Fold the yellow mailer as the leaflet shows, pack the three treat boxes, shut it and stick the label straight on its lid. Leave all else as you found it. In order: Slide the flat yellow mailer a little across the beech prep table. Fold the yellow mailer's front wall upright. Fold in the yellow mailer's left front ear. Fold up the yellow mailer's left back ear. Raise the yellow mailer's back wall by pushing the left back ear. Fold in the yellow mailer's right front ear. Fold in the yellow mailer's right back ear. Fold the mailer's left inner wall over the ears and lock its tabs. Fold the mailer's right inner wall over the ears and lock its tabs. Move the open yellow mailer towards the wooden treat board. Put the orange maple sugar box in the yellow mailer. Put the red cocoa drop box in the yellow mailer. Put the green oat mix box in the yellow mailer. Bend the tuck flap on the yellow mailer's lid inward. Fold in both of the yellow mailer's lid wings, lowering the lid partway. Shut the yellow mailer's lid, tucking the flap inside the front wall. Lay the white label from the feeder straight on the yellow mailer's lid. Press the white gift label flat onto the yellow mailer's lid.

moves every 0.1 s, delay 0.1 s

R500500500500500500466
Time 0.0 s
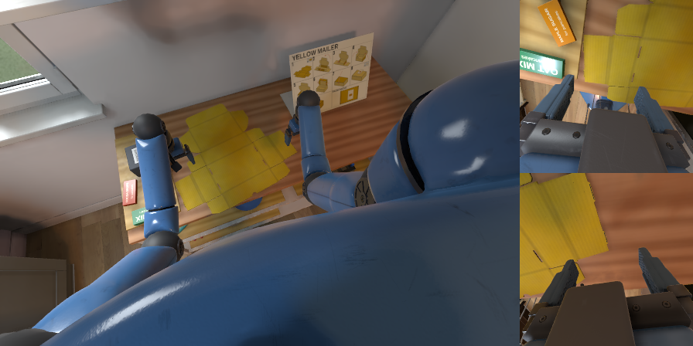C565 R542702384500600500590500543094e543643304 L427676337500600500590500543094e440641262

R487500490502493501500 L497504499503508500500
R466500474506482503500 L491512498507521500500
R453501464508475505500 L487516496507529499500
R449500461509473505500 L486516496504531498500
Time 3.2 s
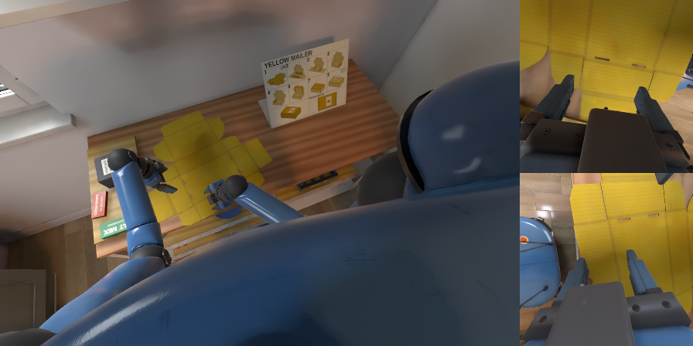C565 R452703314450586510454464581060e546649265 L409699333521597513552500415094e429643252

B499463499
B499473499
B499484499
hold
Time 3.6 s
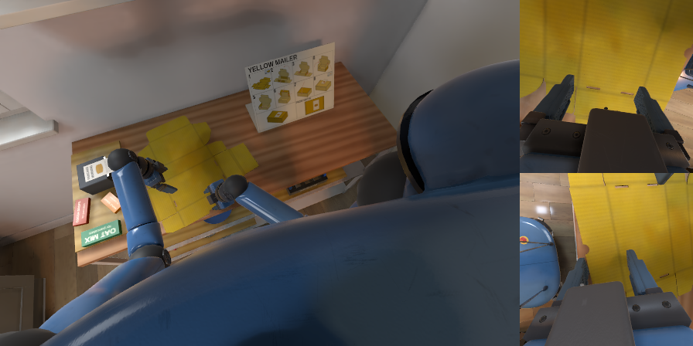C565 R452703314449586510454464581060e548649265 L409699332520597513552500415094e431643252

hold
R498503495501499500500 L485522504500498499500 B500500500
R502507493 L477543510500497499500
R505508494501498500500 L485546509
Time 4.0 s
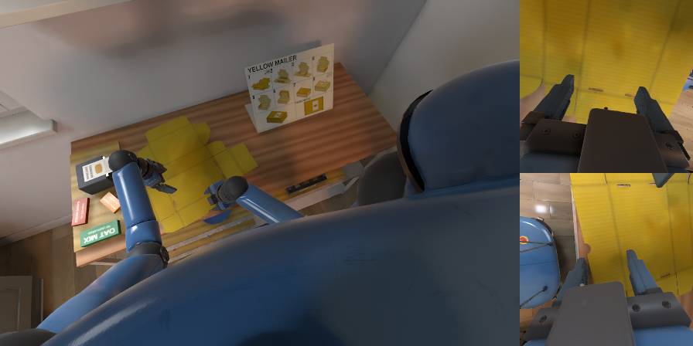C565 R454704314449586510453463580060e552649267 L407706335521597513554499416094e432643256

R506508494501498500500 L496539504500499501500
R504508493501498501500 L500528501500499501500
R503507492501498501500 L501518499
R502507491501498500500 L511511494
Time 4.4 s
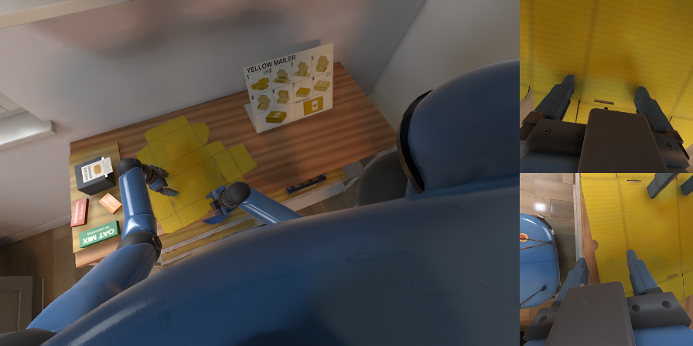C565 R454708310448585510451461578060e553649265 L403720337520597514555500417094e426639262

R502508493501498500500 L523511490499500499500
R502508495 L531511489
R504508494501499500500 L535511488
R504508493502498500500 L535511488
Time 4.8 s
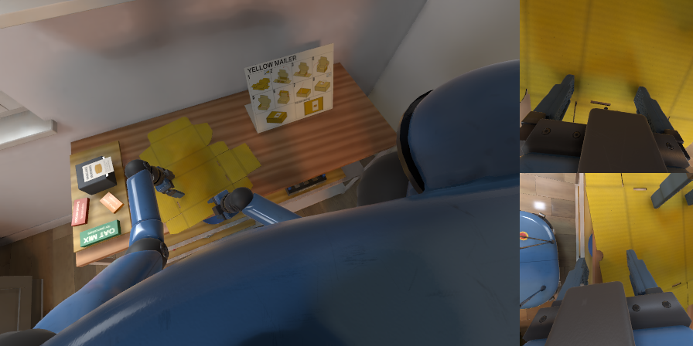C565 R456711307448585510450460577060e556649264 L412720335520597513555500417094e431642258

R504508493501498501500 L535511488
R503507494501498501500 L534511487
R502507494501498500500 L531511489
L521511493
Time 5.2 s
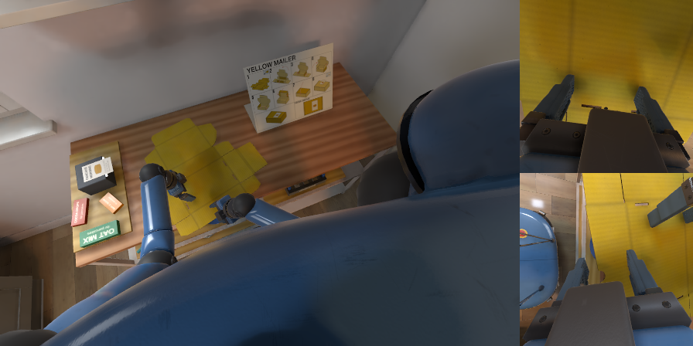C565 R457715304447584510447458574060e558648264 L423720331519597513555500417093e437645251

R501501500 L511511495
L507511496
hold
hold
hold
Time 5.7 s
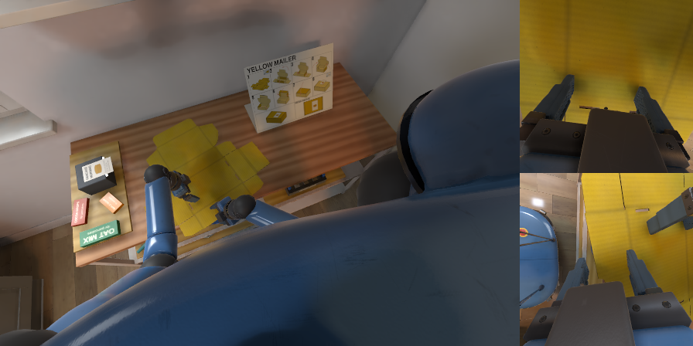C565 R458715303447584510447458574060e559648263 L426720330520597513555500417094e439646249

R500500502
hold
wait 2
R500510504501499501500
R500519507
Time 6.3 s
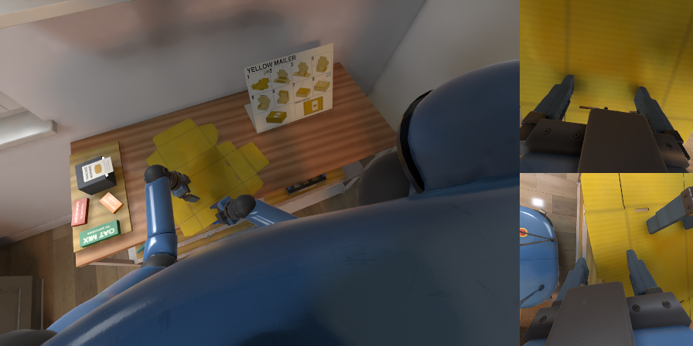C565 R458715304447584510447458574060e559648263 L426720330520597513555500417094e439646249

R496518511501499501500
R492510514502499501500
R494498511
R497487506498500499500
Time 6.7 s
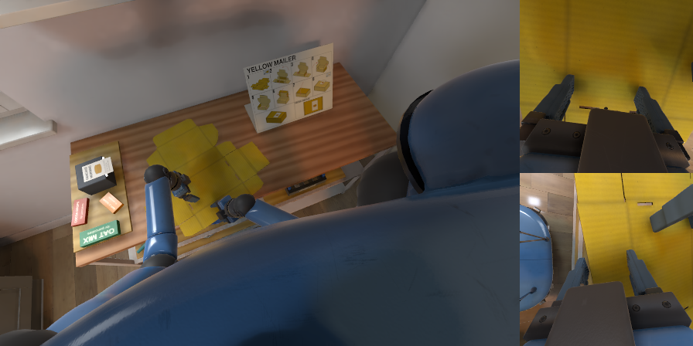C565 R456722308446583512446455571060e554649265 L426720330520597513555500417094e439646249

R496479506495500497500
R492475510492500494500
R488475516489500492500
R484478520487500491460
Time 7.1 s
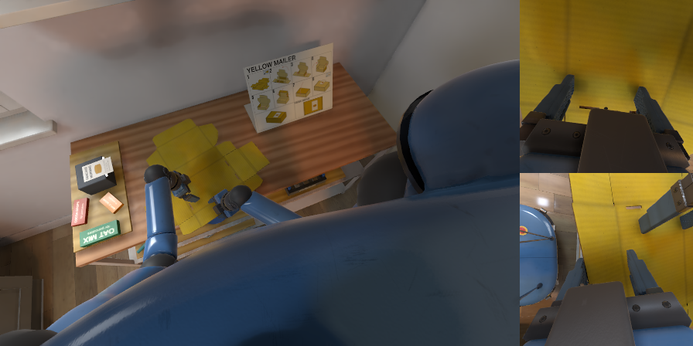C565 R454713311452588503443467575061e547650269 L426720331520597513555500417094e438646249

R480485524485500490460
R480490525485500490460
R490495515490500492460
R500499501494500495467
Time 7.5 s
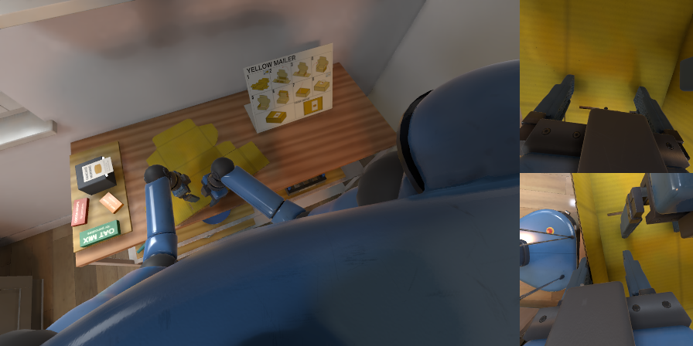C565 R448707319466592483440492580035e531648281 L427720330520597513555500417094e439646248

R504501495496500497500
R504501496497500498482
R502501498
hold
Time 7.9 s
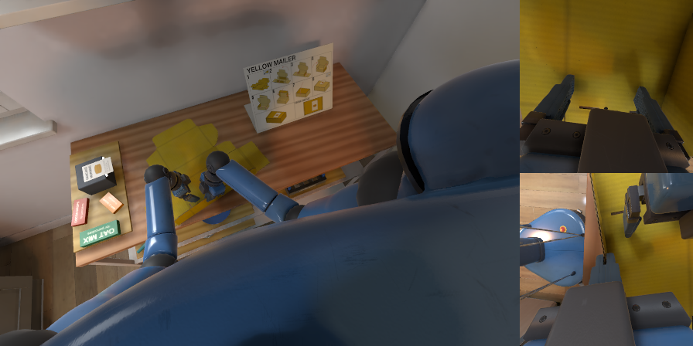C565 R449708317470593478440500580003e530648282 L426720331520597514556500417094e439646249

hold
L499496494
R499501501500501500500 L494482493
R500501500500503500500 L489470496
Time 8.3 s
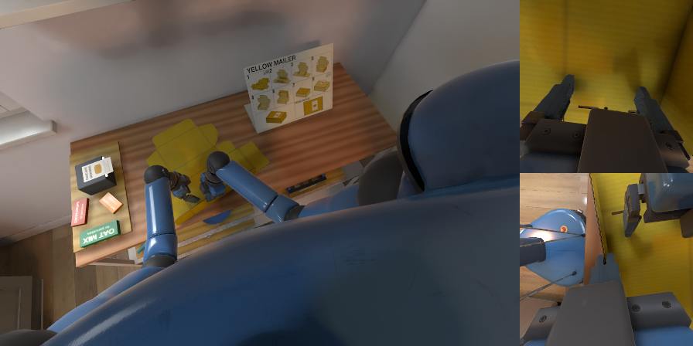C565 R449707316470593478440500580002e530648281 L427720329521597512555499417094e439646247

R501501497500506500500 L488467493500500500460
R501501496499508499500 L486466485500501501460
R501501497499508499500 L484466476500502502460
R501501498499507500500 L483467470500503502500
